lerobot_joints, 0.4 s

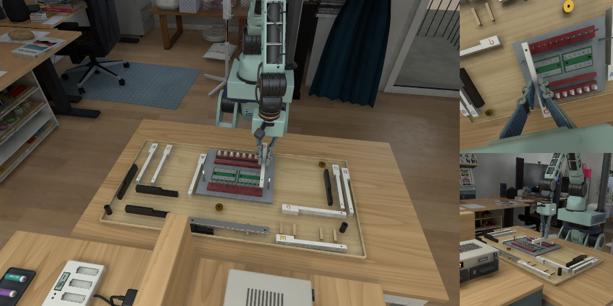R joints -10 25 0 121 0 34 10, 433 72 103, 0 0 -100, -1 -100 0, 11. Torso joints 320. Base. Camera 1150 57 779, -73 -10 -68, -14 99 0
{"j1.pos": -10.4, "j2.pos": 25.4, "j3.pos": -0.3, "j4.pos": 120.8, "j5.pos": 0.4, "j6.pos": 33.6, "j7.pos": 10.4, "grip.pos": 8, "t1.pos": 319.8, "forward.pos": 0.0, "left.pos": 0.0, "turn_left.pos": 0.0}

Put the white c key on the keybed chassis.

{"j1.pos": -10.3, "j2.pos": 26.3, "j3.pos": -0.3, "j4.pos": 120.8, "j5.pos": 0.5, "j6.pos": 32.7, "j7.pos": 10.2, "grip.pos": 0, "t1.pos": 319.8, "forward.pos": 0.0, "left.pos": 0.0, "turn_left.pos": 0.0}
